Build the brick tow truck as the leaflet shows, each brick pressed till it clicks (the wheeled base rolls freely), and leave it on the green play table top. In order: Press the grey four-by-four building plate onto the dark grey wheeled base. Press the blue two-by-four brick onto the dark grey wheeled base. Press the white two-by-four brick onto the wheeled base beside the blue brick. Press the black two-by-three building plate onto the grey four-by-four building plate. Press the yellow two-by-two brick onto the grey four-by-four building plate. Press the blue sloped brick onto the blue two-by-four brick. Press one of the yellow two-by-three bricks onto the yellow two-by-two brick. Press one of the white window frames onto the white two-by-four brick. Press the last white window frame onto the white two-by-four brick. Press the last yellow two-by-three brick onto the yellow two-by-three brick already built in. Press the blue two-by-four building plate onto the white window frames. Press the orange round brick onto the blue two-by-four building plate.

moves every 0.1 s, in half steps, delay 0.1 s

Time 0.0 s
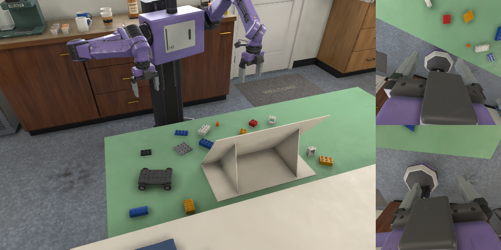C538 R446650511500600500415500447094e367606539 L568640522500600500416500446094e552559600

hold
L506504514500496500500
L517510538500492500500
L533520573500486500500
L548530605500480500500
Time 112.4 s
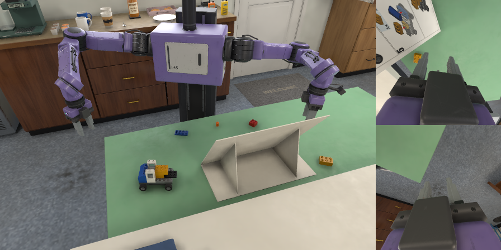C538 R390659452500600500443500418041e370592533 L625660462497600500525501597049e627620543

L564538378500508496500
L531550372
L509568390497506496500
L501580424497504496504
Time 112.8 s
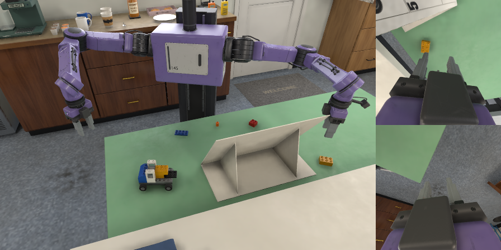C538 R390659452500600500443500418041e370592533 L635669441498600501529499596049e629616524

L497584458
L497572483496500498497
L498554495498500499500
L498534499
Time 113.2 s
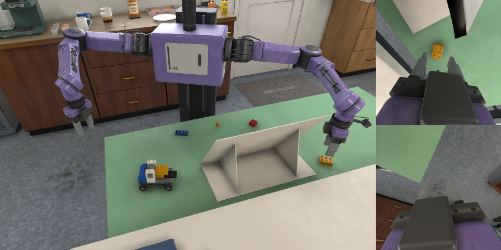C538 R390659452500600500443500418041e370592533 L635680436499600501530500595050e629614518

hold
hold
hold
hold
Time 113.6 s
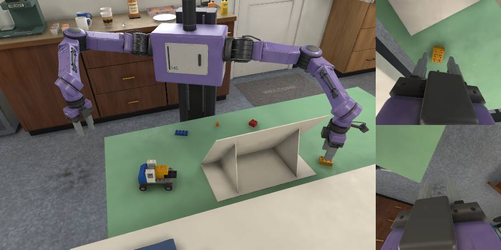C538 R390659452500600500443500418041e370592533 L635683436500600500530500595050e629614518

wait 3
L499518502
L499536502
L499546502
L500542500
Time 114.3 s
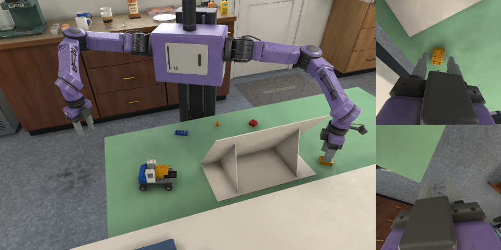C538 R390659452500600500443500418041e370592533 L634688436500600500530500595050e629614517

L500534500
L500528500
hold
L500508500
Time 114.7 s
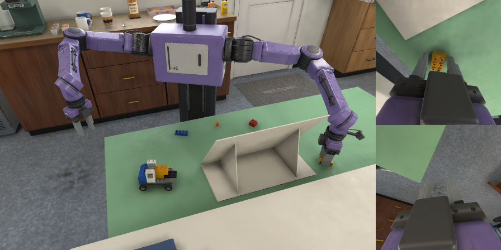C538 R390659452500600500443500418041e370592533 L634693436500600500530500595050e629614516

hold
L500500500498500499469
hold
L500500500
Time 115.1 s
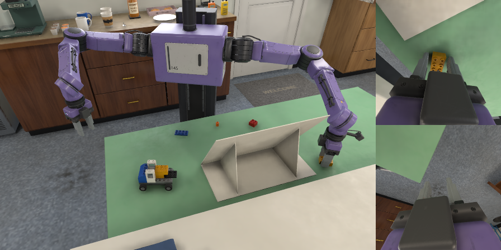C538 R390659452500600500443500418041e370592533 L634693436500600500530500595031e629614516

hold
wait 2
L502472501
L504438502
L505394503
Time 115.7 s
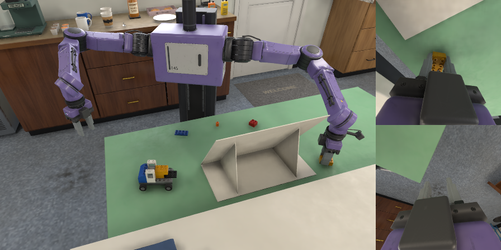C538 R390659452500600500443500418041e370592533 L635689436500600499530501595031e629614518

L505368512
L503368542502498501500
L497386581
L484418620503496499500
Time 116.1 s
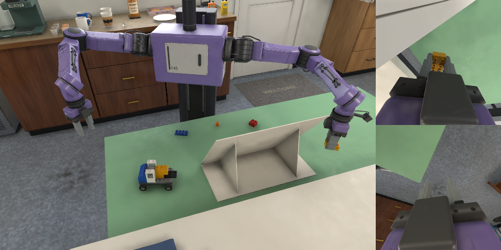C538 R390659452500600500443500418041e370592533 L635666444500600499529501596031e629617526

L465444639503494499500
L430462633503492499500
L395472608504492502500
L364482563504492502500e489490548
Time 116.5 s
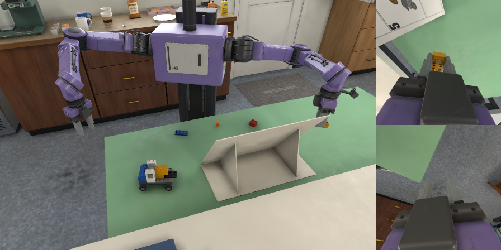C538 R390659452500600500443500418041e370592533 L623659464501600498525501597031e627621546

L345490522504492502500e504480497
L338496487504492502500
L337502468
L335502459501494503500
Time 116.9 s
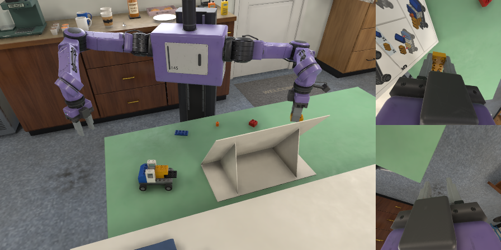C538 R390659452500600500443500418041e370592533 L600659464501600500521500598031e628616541

L334504456501494503500
L335502454501492503500
L335504454501492503500
L336504452499494502500
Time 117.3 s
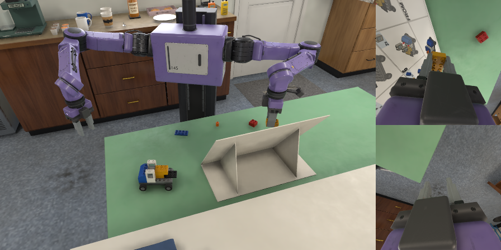C538 R390659452500600500443500418041e370592533 L569659455501600501517499599031e629610517

L335504454499494502500
L335502454499494502500
L335502454499494502500
L336502452499494502500
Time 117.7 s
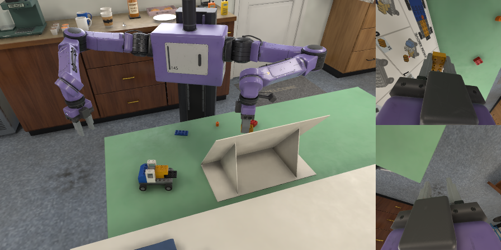C538 R390659452500600500443500418041e370592533 L542660447501600501513499599031e618603488

L337502451498492504500e378472369
L337502446498492504500e368480384
L339504443498492504500e363490399
L341504437499492502500e351490413
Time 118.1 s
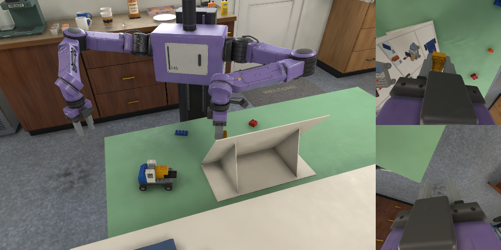C538 R390659452500600500443500418041e370592533 L515660438501600501509499600031e596599468

L344504432499492502500e348496429
L348504427e350506446
L355502424498494504500
L367502426498494504500
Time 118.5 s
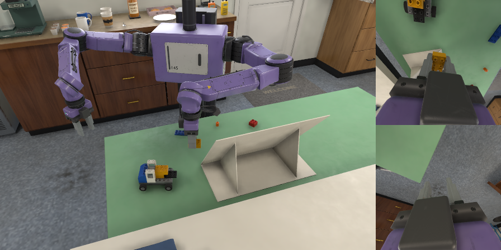C538 R390659452500600500443500418041e370591533 L493660427501600501506499600031e570599457

L383504429496494503500
L401514438497494501500
L420524450e396532506
L446538466497496501500e429536507
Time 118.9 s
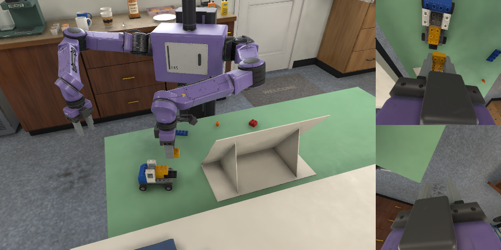C538 R390659452500600500443500418041e370591533 L475662416501600501502499600031e548601456

L469546482
L487542491
L495532497499500502500
L498518499
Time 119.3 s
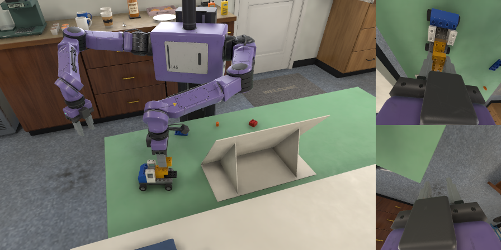C538 R390659452500600500443500418041e370591532 L471669414500600500501500600031e543606457

hold
hold
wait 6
L500506500
L500512500
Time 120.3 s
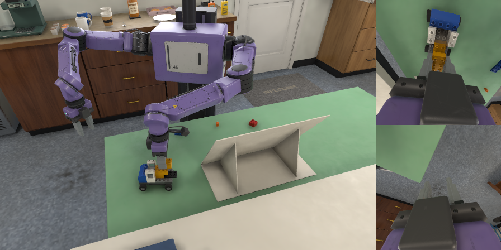C538 R390659452500600500443500418041e370591532 L471670414500600500501500600031e543606457

L500514500
L500512500
L500510500
L500510500
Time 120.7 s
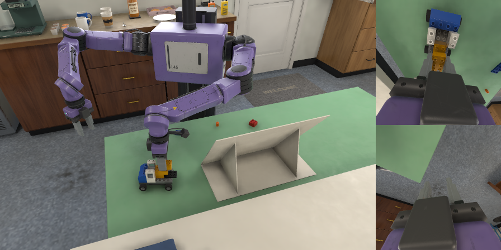C538 R390659452500600500443500418041e370591532 L471672414500600500501500600031e543607457

L500514500
L500516500
L500520500
L500526500503500499500
